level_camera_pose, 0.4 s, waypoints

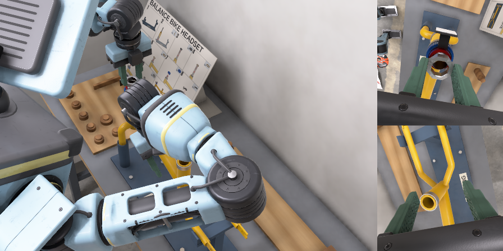R -22 941 764, 32 95 -6, -85 26 -46, 65. L -138 921 1049, 1 100 0, 84 -1 55, 35. Base. Camera 1276, 2 73 69, 100 -2 0
R494735441532595494415526454065 L466730512501600500584499555035 B500500500

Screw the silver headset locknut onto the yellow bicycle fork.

L465733512501600500584499555025
